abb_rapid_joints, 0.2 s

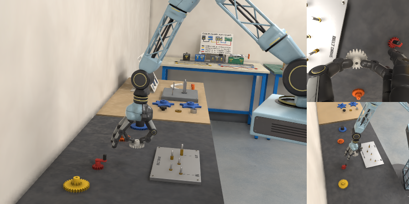R joints -8 44 3 112 -3 21 -24, 664 115 958, 5 2 -100, 79 61 5, 18, tips 0 -25 157, 30 94 176, 0 16 160, -30 94 176. Torso joints 671. Base. Camera -71 1460 1521, 43 -87 -24, -89 -46 6
MoveAbsJ [-8.4,44.0,2.6,112.5,-2.9,20.7,-24.5], vmax, fine, tool0;
g_MoveTo 17.8;
Set_thumb [0.0,-24.7,157.4];
Set_index [30.3,94.3,176.2];
Set_middle [0.0,16.4,159.8];
Set_ring [-30.3,94.3,176.2];
Set_torso [670.7];
Set_base [0.0,0.0,0.0];

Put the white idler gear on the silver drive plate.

MoveAbsJ [-11.7,41.2,0.4,119.9,0.3,16.6,-17.7], vmax, fine, tool0;
g_MoveTo 2.8;
Set_thumb [0.0,-17.7,154.2];
Set_index [30.3,94.2,176.2];
Set_middle [0.0,6.3,154.7];
Set_ring [-30.3,94.2,176.2];
Set_base [-0.2,0.0,0.0];
